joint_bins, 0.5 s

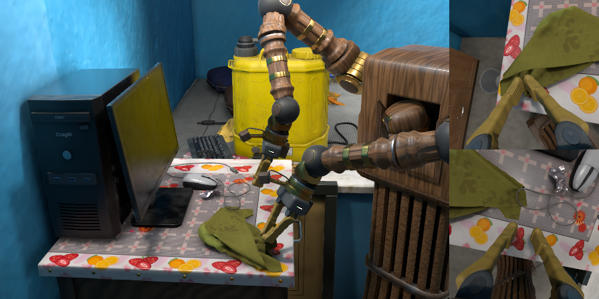R joints 139 24 19 130 -98 -43 131, 404 -273 93, 24 -25 -94, -70 -72 1, 26. L joints 93 4 69 86 59 54 -108, 542 -87 56, 51 -24 -83, -44 -90 0, 1. Torso joints 323. Camera 1169 595 645, -56 -74 -37, -79 61 -4

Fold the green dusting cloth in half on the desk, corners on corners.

119 116 135 122 127 126 142 67 130 140 126 129 140 113 97 0 128
